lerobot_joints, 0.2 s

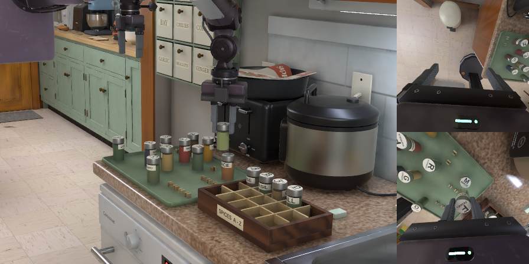R joints 101 50 -119 94 -69 6 91, 502 -287 154, 0 0 -100, 68 -74 0, 32. L joints 124 41 -126 98 -74 23 142, 510 241 291, 0 0 -100, 0 -100 0, 110. Torso joints 929. Base. Camera -370 -1468 527, 54 80 -25, 83 -55 1
{"right_j1.pos": 100.8, "right_j2.pos": 49.6, "right_j3.pos": -119.0, "right_j4.pos": 93.6, "right_j5.pos": -68.5, "right_j6.pos": 5.6, "right_j7.pos": 90.6, "right_grip.pos": 30, "left_j1.pos": 124.2, "left_j2.pos": 41.0, "left_j3.pos": -126.2, "left_j4.pos": 97.7, "left_j5.pos": -74.3, "left_j6.pos": 23.1, "left_j7.pos": 141.9, "left_grip.pos": 100, "t1.pos": 929.5, "forward.pos": 0.0, "left.pos": 0.0, "turn_left.pos": 0.0}

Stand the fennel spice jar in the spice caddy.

{"right_j1.pos": 101.8, "right_j2.pos": 55.7, "right_j3.pos": -120.2, "right_j4.pos": 91.5, "right_j5.pos": -69.2, "right_j6.pos": 6.0, "right_j7.pos": 82.5, "right_grip.pos": 20, "left_j1.pos": 124.2, "left_j2.pos": 41.0, "left_j3.pos": -126.2, "left_j4.pos": 97.7, "left_j5.pos": -74.3, "left_j6.pos": 23.1, "left_j7.pos": 141.9, "left_grip.pos": 100, "t1.pos": 929.5, "forward.pos": 0.1, "left.pos": -0.1, "turn_left.pos": 0.0}
